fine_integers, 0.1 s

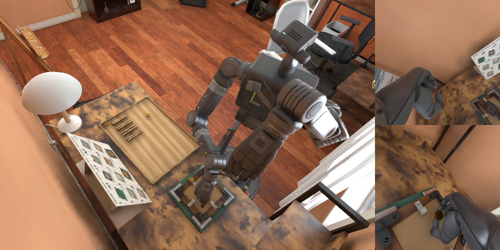R 501 -20 59, 0 0 -100, 98 19 0, 10, tips 18 29 106, 18 64 108, 7 45 63, -10 43 56, -22 41 51. L 581 35 620, 0 0 -100, -97 25 0, 6, tips 17 -32 106, 18 -62 108, 6 -43 74, -10 -41 66, -22 -39 59. Base. Camera 893 35 1145, -53 -27 -81, -56 82 8
50086,-1993,5868,-19925,-24255,-50,991,1837,2950,10614,1766,6354,10757,668,4526,6282,-976,4257,5613,-2184,4128,5107,58106,3511,62034,-19243,24806,37,574,1719,-3202,10606,1772,-6213,10841,649,-4338,7433,-968,-4055,6633,-2165,-3865,5928,0,0,0

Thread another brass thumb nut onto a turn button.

50039,2867,5880,-18312,-25532,-48,0,1828,3418,10386,1868,5655,10457,670,4450,6249,-987,4238,5620,-2117,4047,5183,58095,3538,62044,-19237,24803,40,559,1676,-3204,10658,1738,-6178,10831,646,-4342,7447,-970,-4061,6620,-2147,-3858,5927,-2,3,2
